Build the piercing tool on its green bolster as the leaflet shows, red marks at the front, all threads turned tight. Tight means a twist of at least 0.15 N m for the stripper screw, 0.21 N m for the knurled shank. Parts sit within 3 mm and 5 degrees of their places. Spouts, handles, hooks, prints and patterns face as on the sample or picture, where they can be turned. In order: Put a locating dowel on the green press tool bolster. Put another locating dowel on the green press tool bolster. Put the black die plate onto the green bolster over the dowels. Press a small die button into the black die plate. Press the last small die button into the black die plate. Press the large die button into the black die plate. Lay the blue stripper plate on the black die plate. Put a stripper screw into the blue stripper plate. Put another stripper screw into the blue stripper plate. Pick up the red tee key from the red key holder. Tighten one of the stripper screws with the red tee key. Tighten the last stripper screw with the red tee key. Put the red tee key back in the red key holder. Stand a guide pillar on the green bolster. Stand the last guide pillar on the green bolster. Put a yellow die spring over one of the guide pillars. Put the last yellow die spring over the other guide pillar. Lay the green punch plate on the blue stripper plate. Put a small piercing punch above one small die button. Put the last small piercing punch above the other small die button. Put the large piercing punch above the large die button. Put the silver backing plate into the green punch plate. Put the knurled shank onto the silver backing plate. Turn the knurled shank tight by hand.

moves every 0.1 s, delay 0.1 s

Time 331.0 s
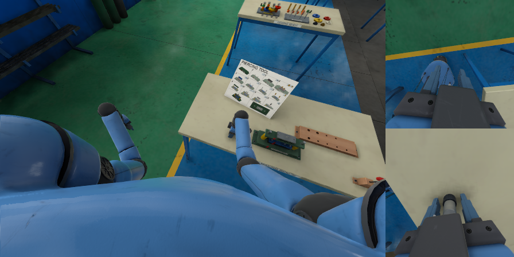C562 R572717357500600500539500592047e562642280 L397685344500600500565500576044e437648278

hold
hold
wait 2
R500495500
R502488499500499500500
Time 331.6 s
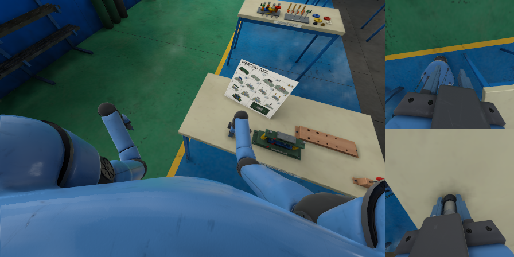C562 R572717357500600500539500592031e562642279 L397685344500600500565500576044e437648278

R511476494500496500500
R522466487500492500500
R532461480500487500500
R540461475500484500500
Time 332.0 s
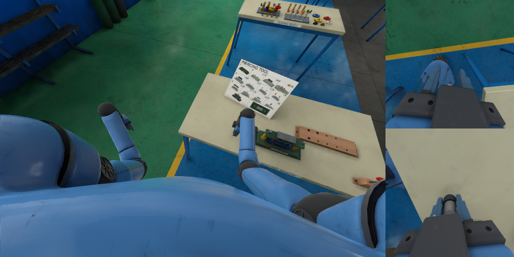C562 R579706353500600501530499595031e563644275 L397685344500600500565500576044e437648278

R545462473500483500500
R547465474499482500500
R550467477499481499500
R553469481499480499500
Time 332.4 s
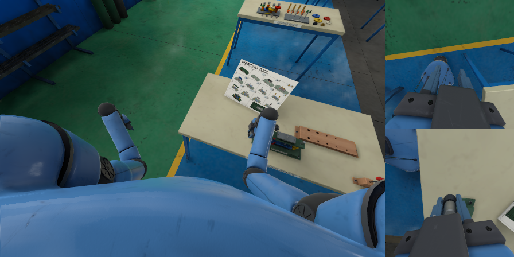C561 R598690342500600501504500600031e568646270 L397685345500600500565500576044e437648279

R556473485499480500500
R559476490500480500500
R561481495500479500500
R562485499500479499500
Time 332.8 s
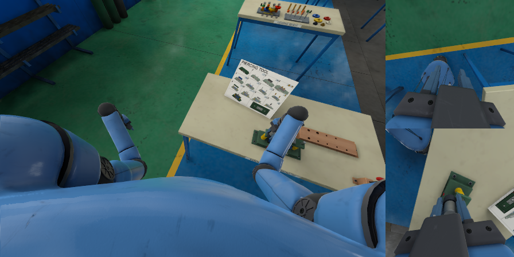C562 R623679337499600500474500597031e578643272 L397685344500600500565500576044e437648278

R560490502500480499500
R555494503500482499500
R538501502500487499500
R520505501500493499500
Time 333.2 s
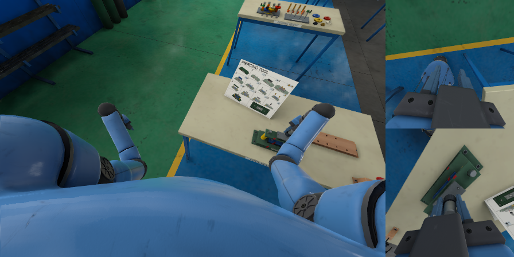C562 R647676337499600500448500585031e593634280 L397685344500600500565500576044e437648278

R507504501
R502501500500499500500
hold
R500499500
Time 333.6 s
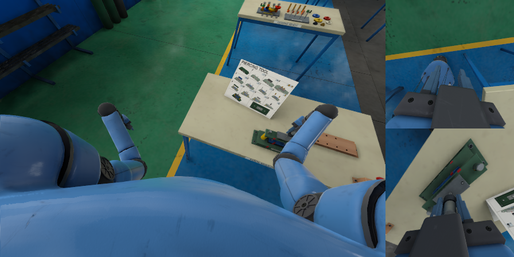C562 R651678338500600499444500583031e596631281 L397685344500600500565500576044e437648278

hold
hold
hold
R500506500
R500513501
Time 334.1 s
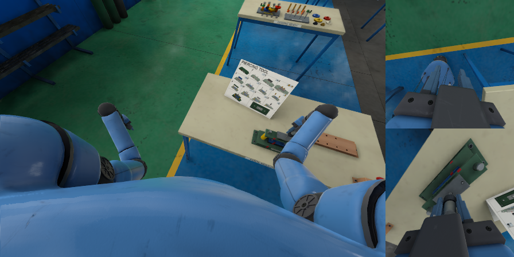C562 R651678338500600499444500583031e596631281 L397685344500600500565500576044e437648278

R500514501
R500510500
R500508500
R500509500
